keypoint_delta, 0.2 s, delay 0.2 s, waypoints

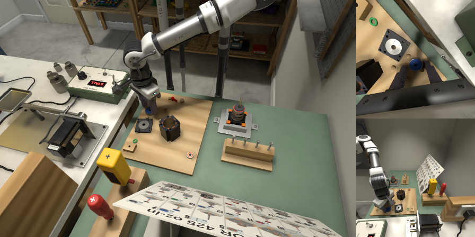R -143 571 517, 0 100 0, -68 0 73, 47. Base. Camera 612, -5 78 62, 100 7 0

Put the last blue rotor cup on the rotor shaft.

R500510500500499501499500500 B500500500
